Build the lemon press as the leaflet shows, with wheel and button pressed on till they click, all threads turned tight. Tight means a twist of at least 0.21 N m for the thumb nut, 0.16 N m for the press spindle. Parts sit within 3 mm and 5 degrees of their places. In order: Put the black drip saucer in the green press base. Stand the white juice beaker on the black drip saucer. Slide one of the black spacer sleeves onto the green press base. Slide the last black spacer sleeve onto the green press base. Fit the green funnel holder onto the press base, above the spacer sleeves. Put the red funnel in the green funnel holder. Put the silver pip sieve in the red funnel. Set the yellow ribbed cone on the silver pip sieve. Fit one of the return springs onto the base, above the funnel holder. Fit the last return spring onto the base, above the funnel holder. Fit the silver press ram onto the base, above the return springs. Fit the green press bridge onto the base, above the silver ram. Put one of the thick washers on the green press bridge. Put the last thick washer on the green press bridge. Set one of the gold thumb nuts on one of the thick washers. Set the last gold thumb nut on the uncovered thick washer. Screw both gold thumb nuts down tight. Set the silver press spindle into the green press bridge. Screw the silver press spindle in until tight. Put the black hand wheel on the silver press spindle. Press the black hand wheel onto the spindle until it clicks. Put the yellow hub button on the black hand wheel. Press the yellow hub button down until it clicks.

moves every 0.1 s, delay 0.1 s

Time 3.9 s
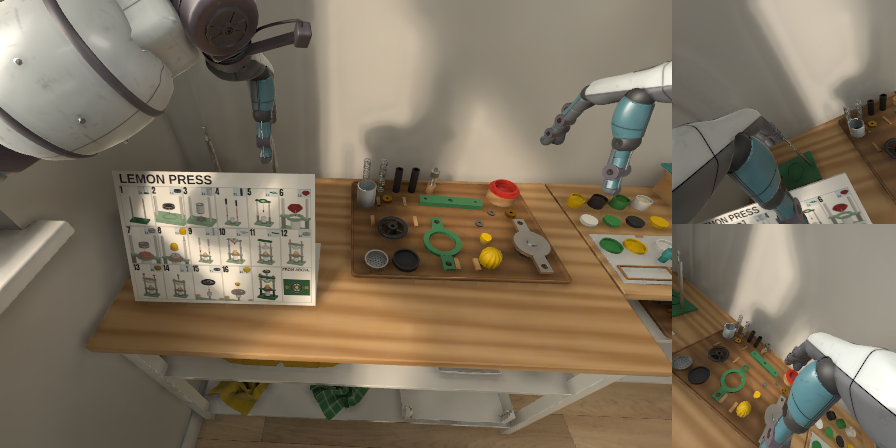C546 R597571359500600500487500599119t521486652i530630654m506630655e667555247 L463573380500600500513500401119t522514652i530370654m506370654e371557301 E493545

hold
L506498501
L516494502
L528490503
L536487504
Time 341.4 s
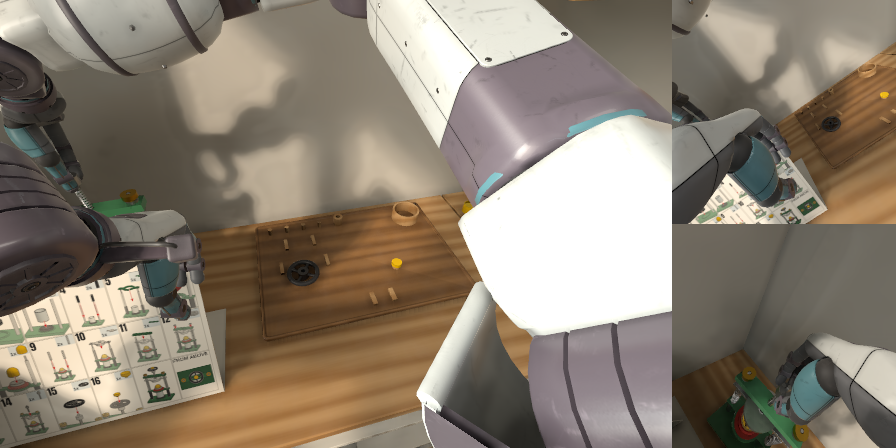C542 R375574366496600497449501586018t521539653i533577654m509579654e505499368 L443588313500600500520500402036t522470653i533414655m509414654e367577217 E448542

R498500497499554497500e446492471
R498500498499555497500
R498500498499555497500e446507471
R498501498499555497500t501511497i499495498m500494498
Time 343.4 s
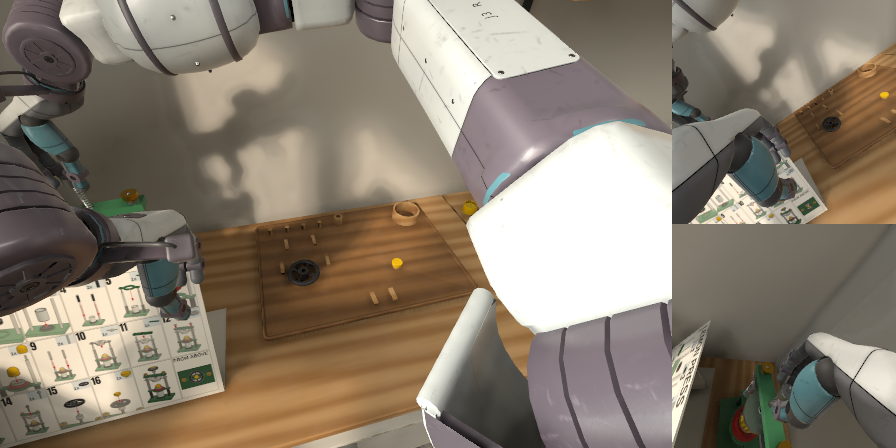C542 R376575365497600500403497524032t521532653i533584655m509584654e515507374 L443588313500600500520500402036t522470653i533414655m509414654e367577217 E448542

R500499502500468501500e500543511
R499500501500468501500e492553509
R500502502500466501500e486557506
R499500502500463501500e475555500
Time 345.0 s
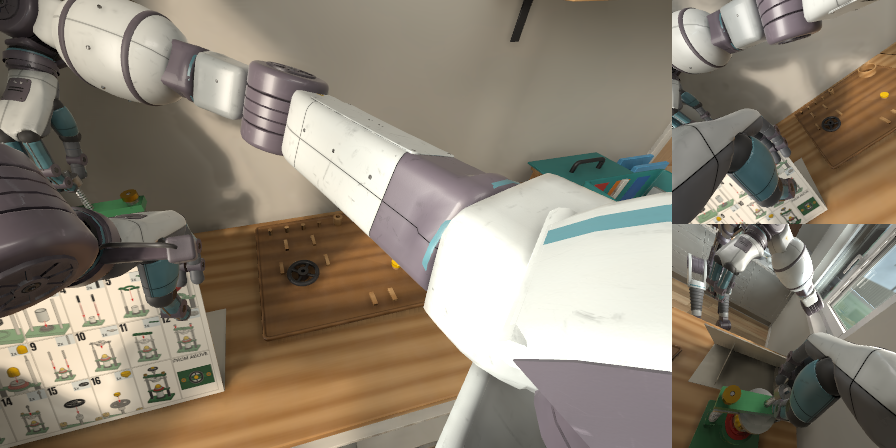C542 R376575366496600498499498400022t521534653i534577654m509575655e476545363 L443588313500600500520500402036t522470653i533414655m509414654e367578217 E448542

R500500501499523499500t502523494i498489498m499492496e525505515
R501501501499543499500t501518495i499492498m499494497
R502501500498551499500t501518495i498491497
R502500500497552500500t502521493i498489496m500492496e560504525
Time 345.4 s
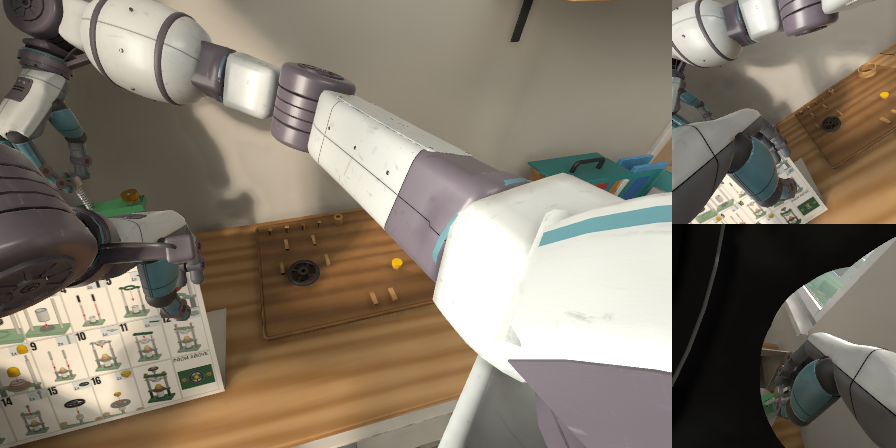C542 R376575366498600499457498410018t521537653i534575655m508575654e486547369 L443588313500600500520500402036t522470653i533414655m509414654e367578217 E448542

R501500499498548501500t504523493i498488496m500490496e555493521
R501500499498543501500
R501500498498540500500
R501500498498539500500e528486507
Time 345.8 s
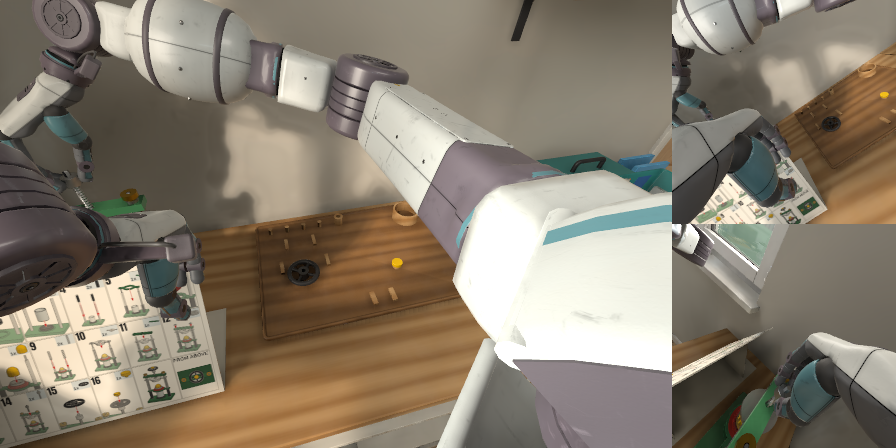C542 R376575367498600498409497458018t520537653i534575654m509576654e507545378 L443588313500600500520500402036t522470653i533414655m509414654e367577217 E448542

R501500498499538500500
R501500497499537500500e512481502
R500500497499537500500e505480500
R500500497499537499500
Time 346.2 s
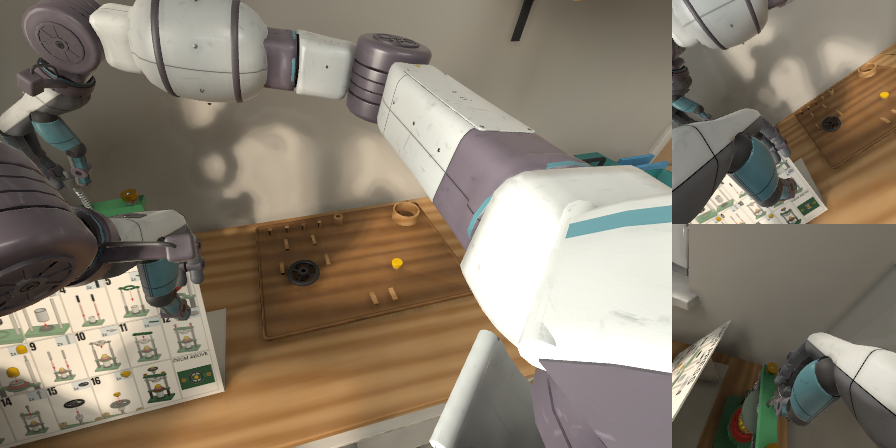C542 R376575366497600498401497514018t519538653i534575655m509576654e515539379 L443588313500600500520500402036t522470653i533414655m509414654e367578217 E448542

R500500497499538499500
R499500497499541499500e478488494
R499500497499544498500t506522494i497487496
R499501497499549498500e460486487
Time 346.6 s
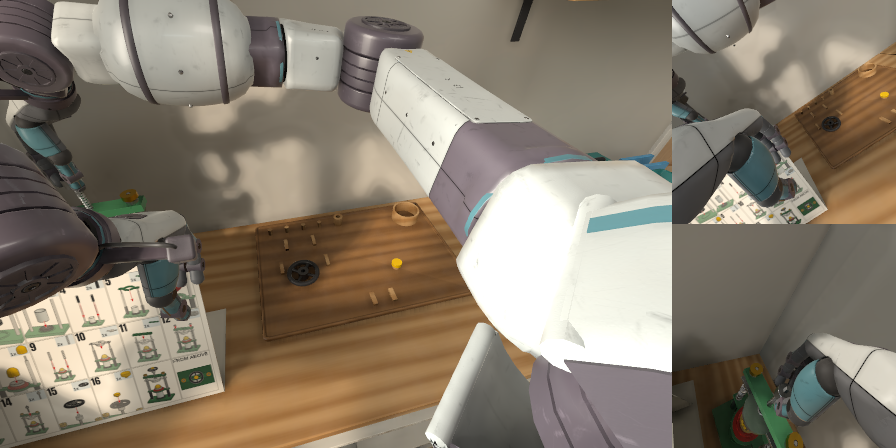C542 R375575366496600497426499567018t520538653i534575655m509576654e511533378 L443588313500600500520500402036t522470653i533414655m509414654e367577217 E448542

R498501496499553497500
R498501497499554497500e445492478
R497501497499554497500e445481473
R497502497499555497500e447463467
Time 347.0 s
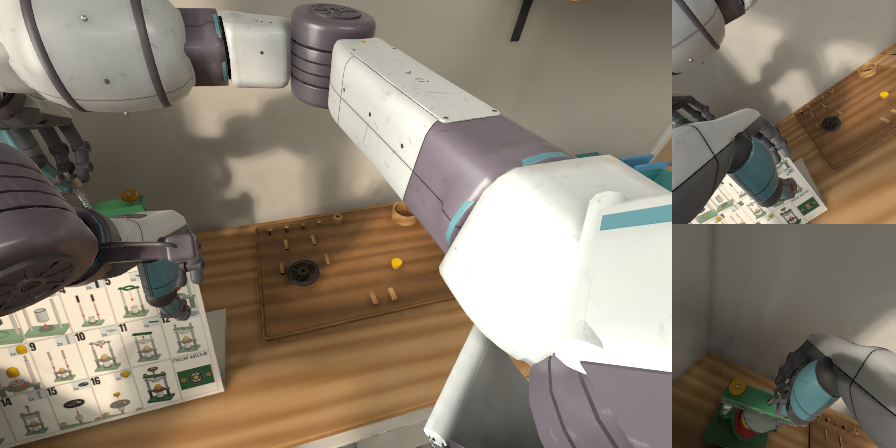C542 R375575366495600497494503600018t521537653i534575655m509575654e493529372 L443588313500600500520500402036t522470653i533414655m509414654e367577217 E448542

R497502497499555497500t504518494i498489496m500492497e448454461
R497502497498555497500t501507498i499496499m500497499e451458457 Le500500500
R497502498498550497500t499500500i500501500m500501500e455465457
R497501498500514498500t500499500e482463472
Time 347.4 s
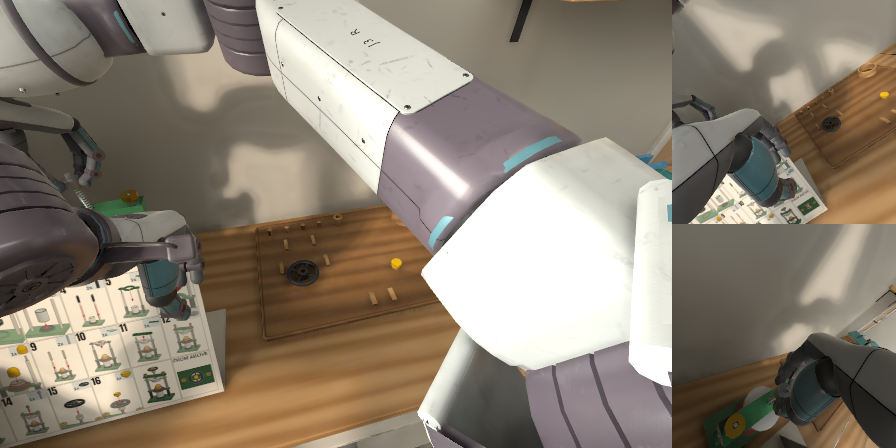C542 R375576366496600498569504572019t521537653i534577655m509576654e473512357 L443588313500600500520500402036t522470653i533414655m509414654e367577217 E448542

R497500498501472500500t500499500e515466497
R500500498501450501500t500498500i499499500m500499500
R500500499501445501500t500497500i499501499m500500499
R499500499501444502500t500494500i499506499m500505500
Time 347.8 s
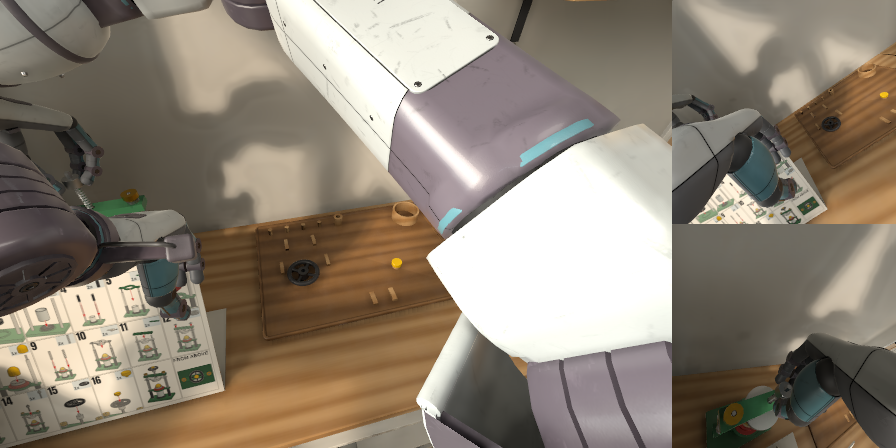C542 R375575366497600498536502593023t520536653i534580656m508579654e475499354 L443588313500600500520500402036t522470653i533414655m509414654e367577217 E448542

R499500499501445502500t501496500m501506500e554502530
R501500499501445502500t501498500m501506500
R502498499501446502500i500501500m500502500e553512526
R503499501500450503500i500499500m500499501
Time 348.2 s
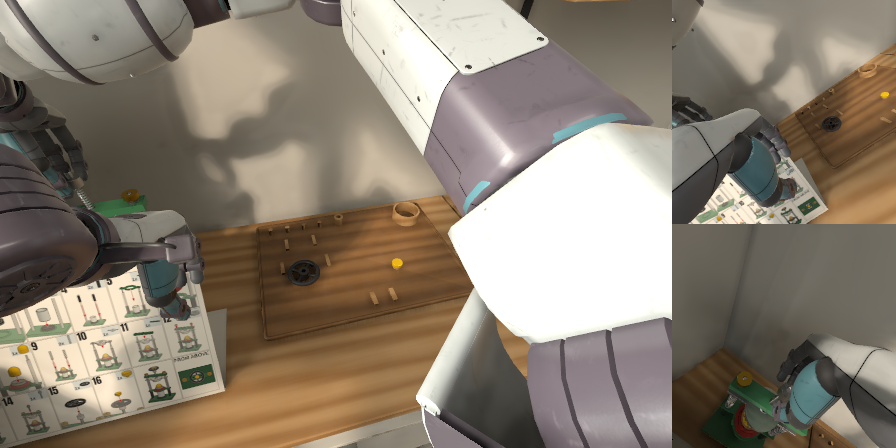C542 R375576365498600499455500589034t521531653i534585655m509586654e497500366 L443588313500600500520500402036t522470653i533414655m509414654e367577217 E448542

R502499502500455503500e539517518
R500500502500459502500t500501500
R499500501500463502500
R500501502500466502500
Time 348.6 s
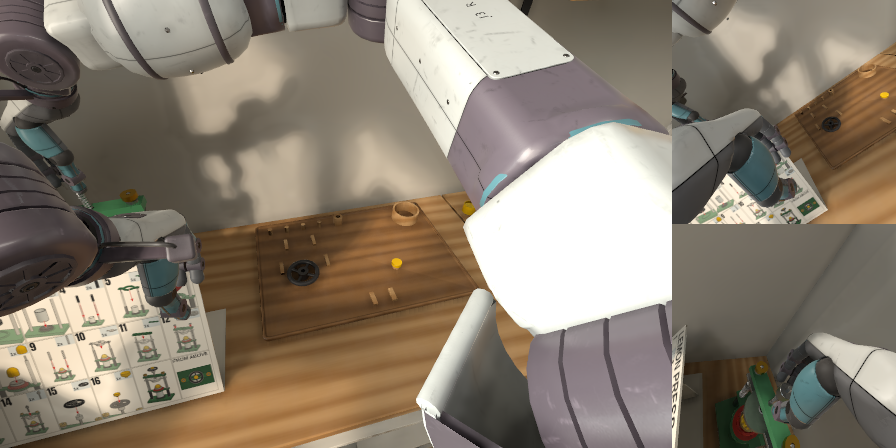C542 R375575365498600499410498543032t521532653i534584655m509584655e513507373 L443588313500600500520500402036t522470653i533414655m509414654e367577217 E448542

R501500502500467501500e510522508
R501500502500468501500
R499500501500468501500e496540507 Le499499499
R499502501500468501500e490553507
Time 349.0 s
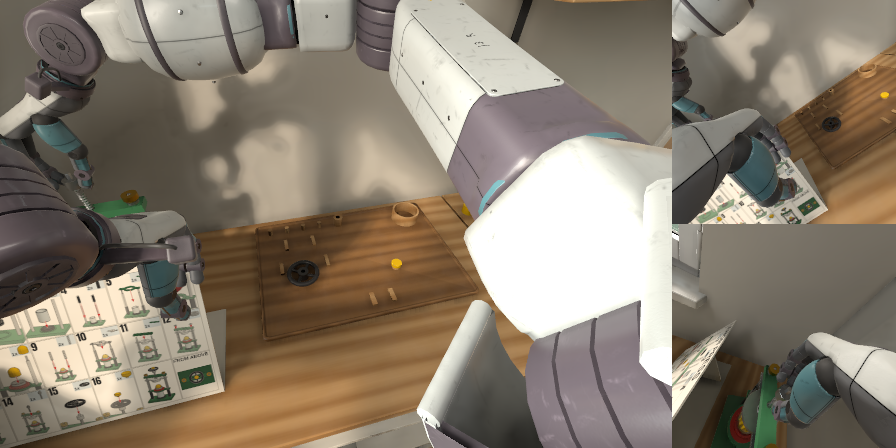C542 R375575366496600500400496495032t521532653i534584655m509584655e516517377 L443589313500600500520500402036t522470653i533414655m509414654e367577217 E448542

R499502502500465500500e481554502
R500501502500461500500e470554497 Le501502501
R500500501500458500500e459551490
R500504501501454500500e448541483
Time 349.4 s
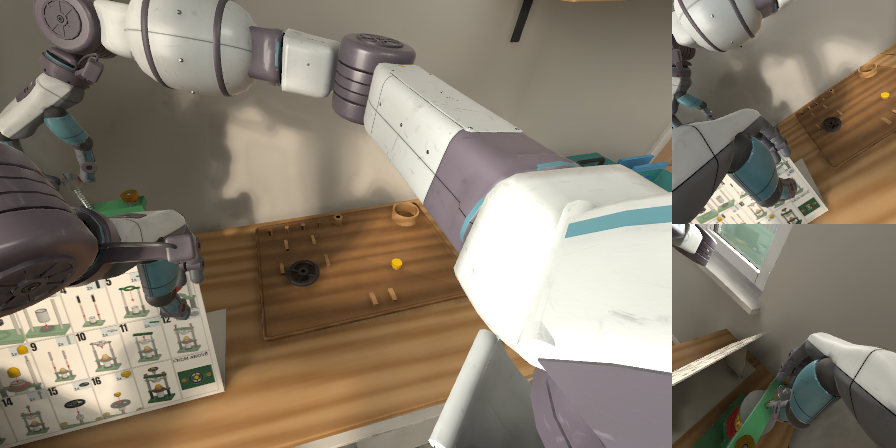C542 R376575366496600499417496444032t521532653i534584655m509584655e509538378 L443588313500600500520500402036t522470653i533414655m509414654e367577217 E448542

R499500501501450500500t500501500i500499500m500498500e440516477
R499502499501447499500t500505500i500495500m500494500
R498501499502448499500
R498499498502466499500t500505500i500495500m500494500
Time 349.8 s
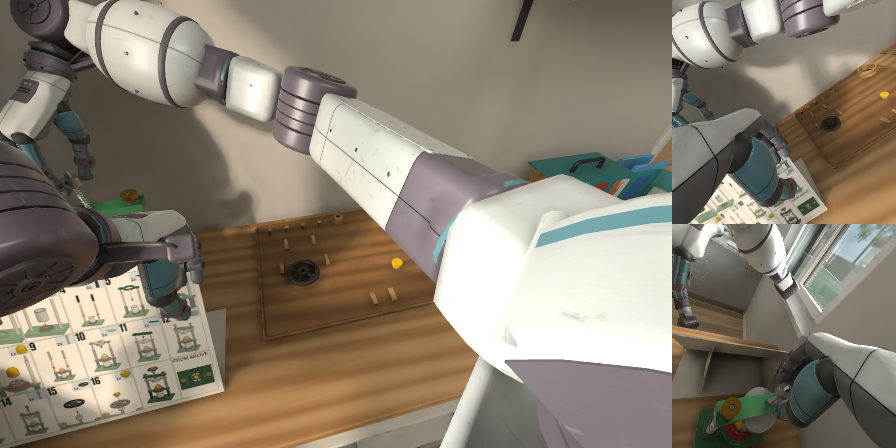C542 R376576367495600498478497403026t521535653i534581655m509580655e486548369 L443588313500600500520500402036t522470653i533414655m509414654e367578217 E448542

R500499498501487498500t500504500i500498500m500494500
Rt500500499i500501500m500494500
Ri500501500m500497500
R501500500500502499500t501510498i500495499m500496498
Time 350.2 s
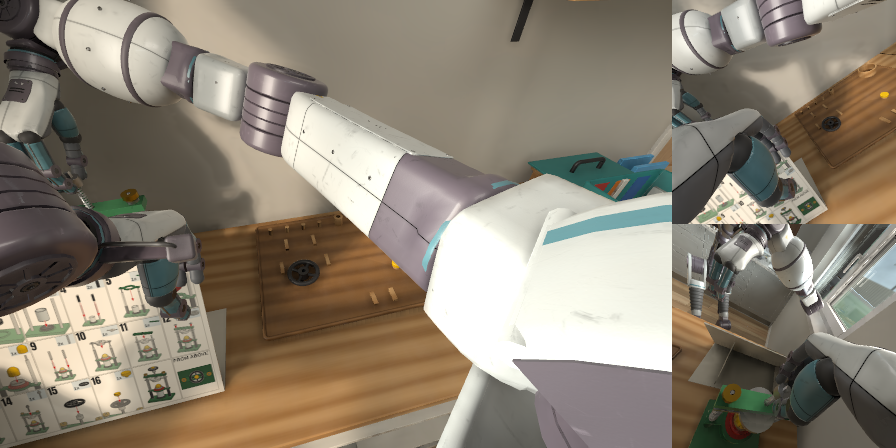C542 R375576366496600498498498400022t521535653i534579655m509575656e475545363 L443588313500600500520500402036t522470653i533414655m509414654e367578217 E448542

R501501500499520499500t502519495i499490497m499492495e525504514
R502501500499541499500t503526493i498488497m499488494
R504501500498552499500t503525492i498490497m499490495
R504500499497553500500e562504527
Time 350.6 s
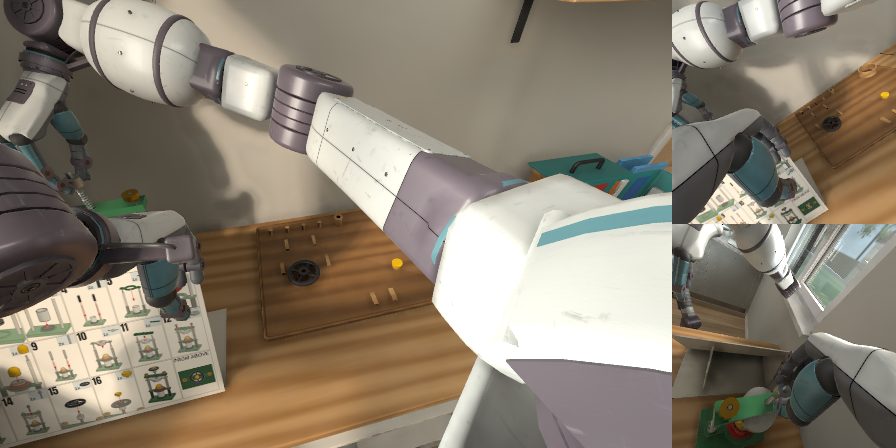C542 R376576367497600500459499409017t520538653i534577654m509574654e485547369 L443588313500600500520500402036t522470653i533414655m509414654e367578217 E448542

R503500498497548500500t505523493e556494521
R503500497497543500500i498489496
R502500497498541500500
R502500496498540500500e529488508
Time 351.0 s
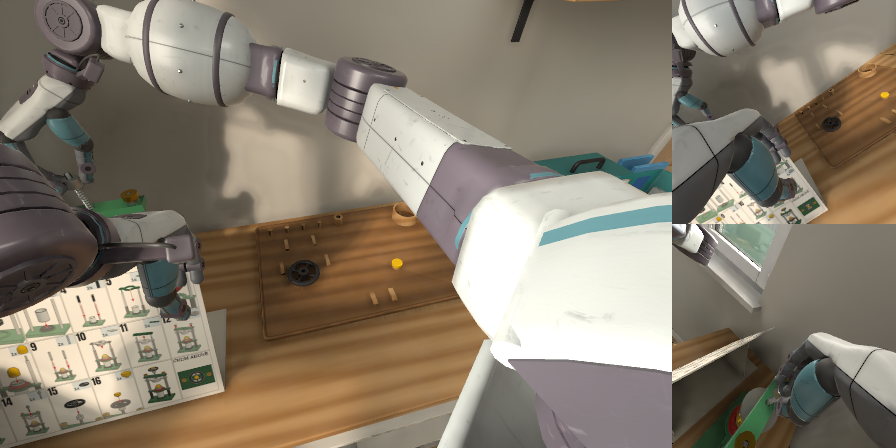C542 R376576367498600499410497456017t519538653i534577654m508575654e507547377 L443588313500600500520500402036t522470653i533414655m509414654e367578217 E448542

R502500496498538500500e521485505
R501500496498537500500e514483503
R500500496499537500500e507480501
R500500496499537500500e498485499
